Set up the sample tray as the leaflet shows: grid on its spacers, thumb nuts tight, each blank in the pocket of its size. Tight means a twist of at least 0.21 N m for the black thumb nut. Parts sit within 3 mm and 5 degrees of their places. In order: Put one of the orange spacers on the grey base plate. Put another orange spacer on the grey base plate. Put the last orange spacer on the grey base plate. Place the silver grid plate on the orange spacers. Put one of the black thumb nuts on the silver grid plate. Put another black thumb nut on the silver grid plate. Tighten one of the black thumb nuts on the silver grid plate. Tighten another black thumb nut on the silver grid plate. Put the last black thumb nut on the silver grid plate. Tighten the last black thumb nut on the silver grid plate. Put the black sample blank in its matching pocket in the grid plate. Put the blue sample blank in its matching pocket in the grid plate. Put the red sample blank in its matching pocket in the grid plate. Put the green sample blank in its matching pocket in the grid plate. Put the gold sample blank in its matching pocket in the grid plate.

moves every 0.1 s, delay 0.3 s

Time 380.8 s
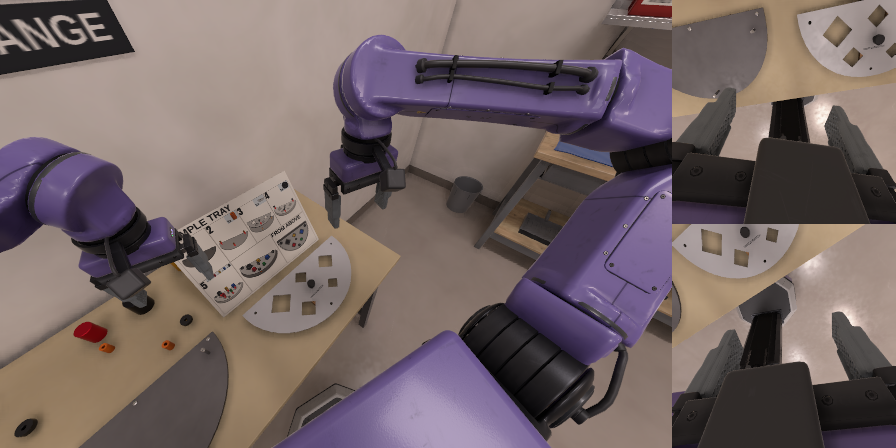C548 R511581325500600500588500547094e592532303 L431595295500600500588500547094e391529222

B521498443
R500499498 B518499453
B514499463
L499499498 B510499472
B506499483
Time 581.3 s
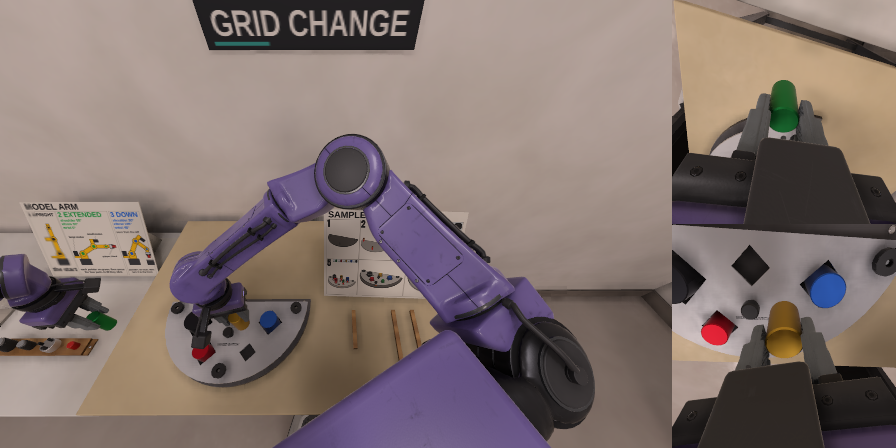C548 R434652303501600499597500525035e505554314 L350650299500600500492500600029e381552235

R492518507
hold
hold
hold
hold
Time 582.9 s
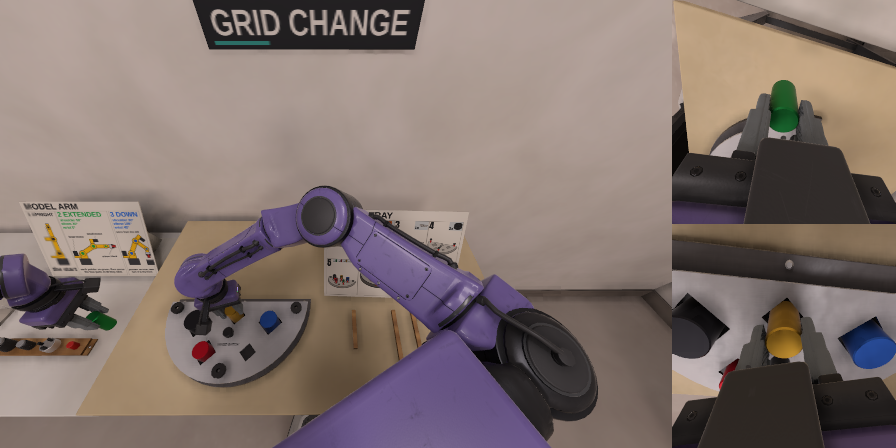C548 R426670310500600500596500528035e498571312 L350650299500600500492500600029e381552235

hold
hold
hold
R500501500500500500518
hold
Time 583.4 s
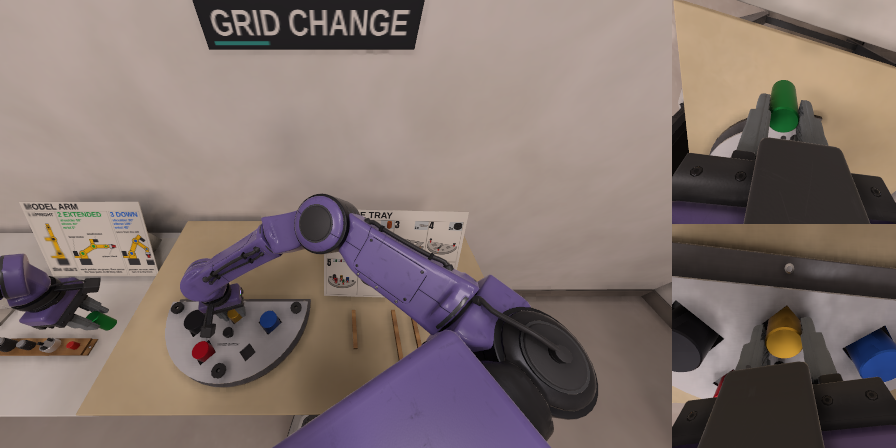C548 R426673310500600500596500528035e497573312 L350650299500600500492500600029e381552235

R500501500
hold
R501498499 L502499500
R500490499 L510499498
R502480500e505488505 L520499497
R509467502e512475510 L535499495
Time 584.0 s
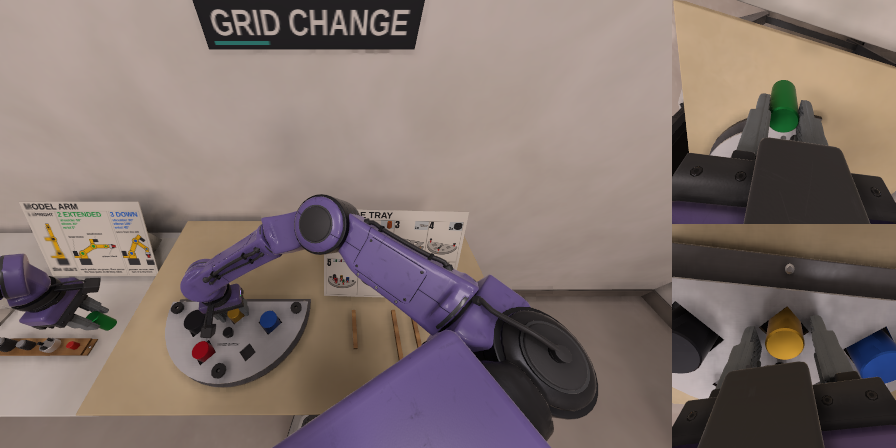C548 R426674310500600500596500528053e497574311 L350650299500600500492500600029e381552235

R520460503500500500540e520466515 L548500493
R537464506500500500540e531459520 L560500491
R553475509500500499539e540460523 L567500490
R565488511 L570499490
R570496512499500499500 L571500490
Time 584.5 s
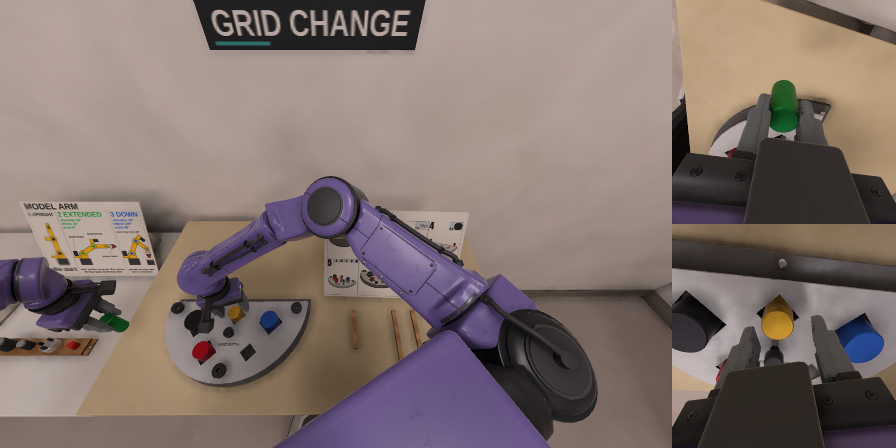C548 R431662311499600501596500529086e503564316 L364651297500600500492500600029e383546232

R572500511e549474520 L571500490e519478507
R572502511e550478518 L570500489e521479511
R572502511e551481515 L570500489
R572502511e552482512 L570500489
R572502511e553484509 L571500489
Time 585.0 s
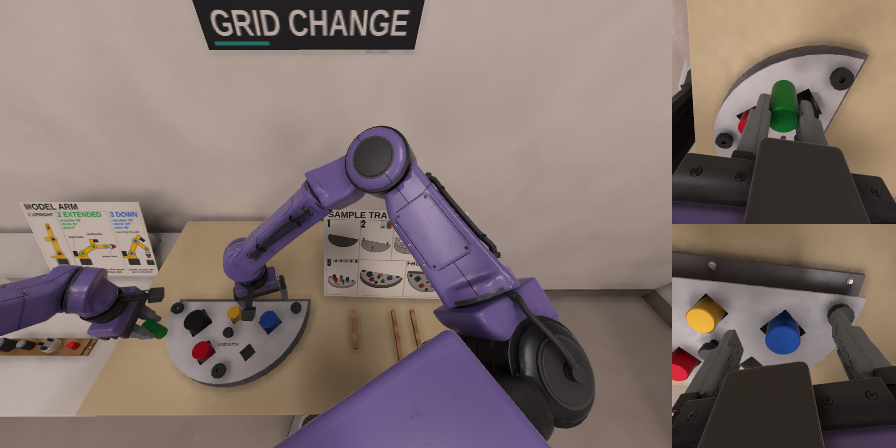C548 R457659316499600500596500529094e522550324 L392651293500600500492500600029e390536234

R571502511e554487506 L570500489
R567503511e553490504 L571501489
R562503510e550492501 L569503490
R550502507e542495500 L563510490
R539502505 L553518492
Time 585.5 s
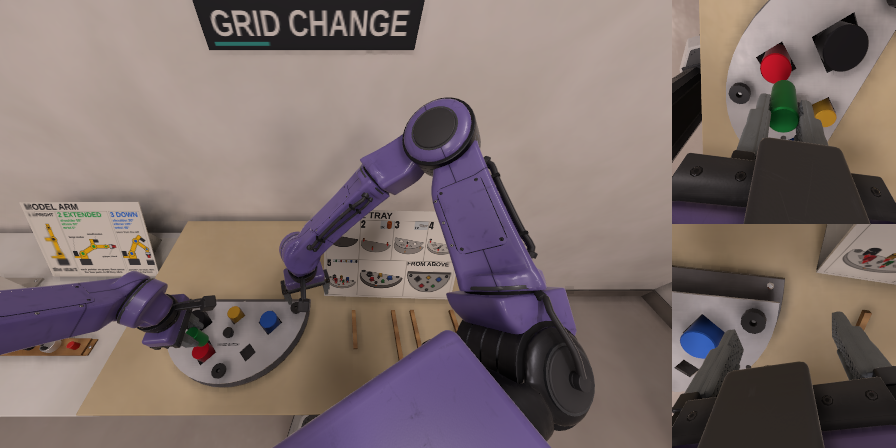C548 R486660320499600500596501529094e543544328 L420651289500600500491500600029e401529241

R523501502 L536524494
L520525497
L507518499
hold
hold
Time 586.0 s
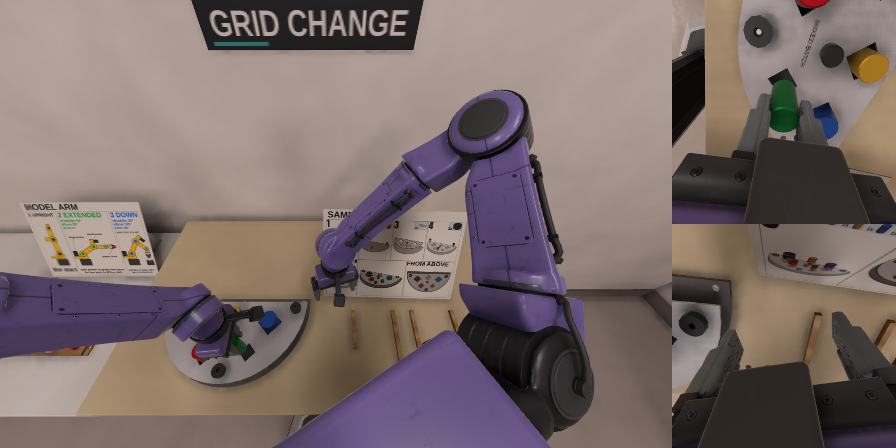C548 R500661322499600500596501529094e556543327 L439658286500600500491500600029e414530253

hold
hold
L500504500
L499509501
L499514500
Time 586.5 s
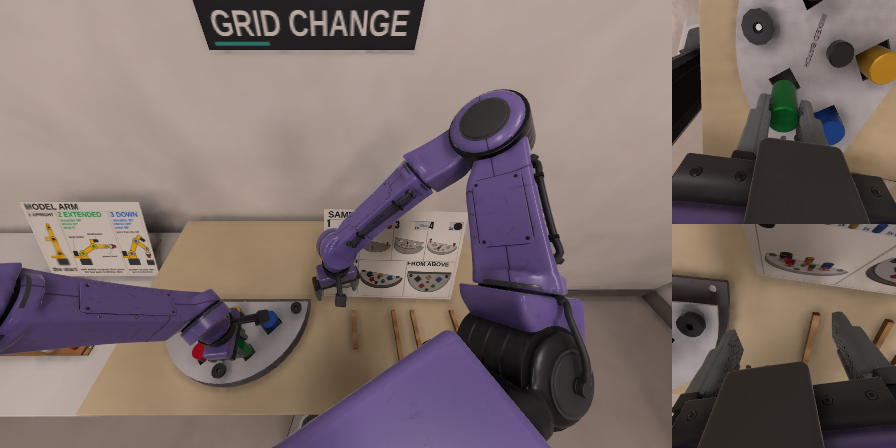C548 R500661322500600500596500529094e556543327 L440660286500600500491500600029e415531255

L499515500
L499516500500499500500
L500517500
L500519500
L500520500e514512515
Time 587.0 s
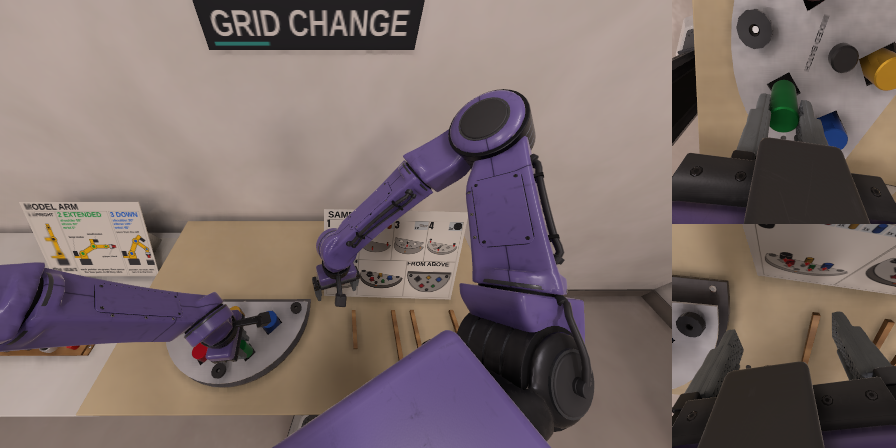C548 R500661322500600500596500529094e556543327 L440665286500600500491500600029e416535258

L500518500e513510513
L500514500e511508510
Le506505506
L500503499
hold
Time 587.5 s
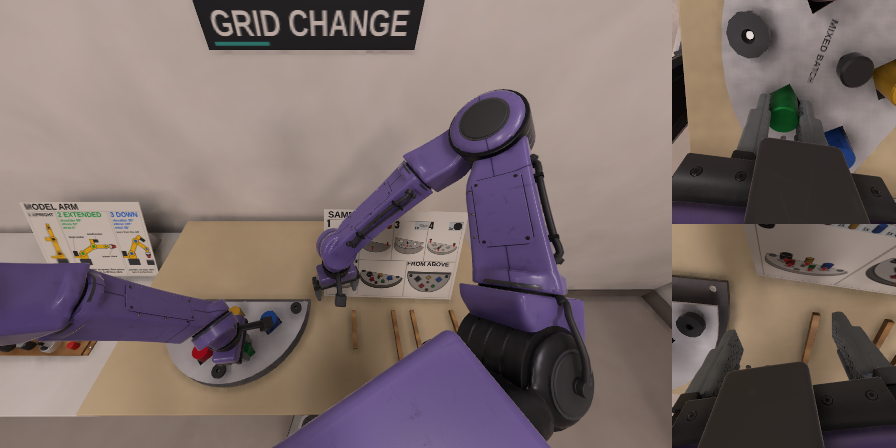C548 R500661322500600500596500529094e556543327 L440673286500600500491500600029e420539263

R500500500
hold
hold
L500501500500500500518
hold
hold
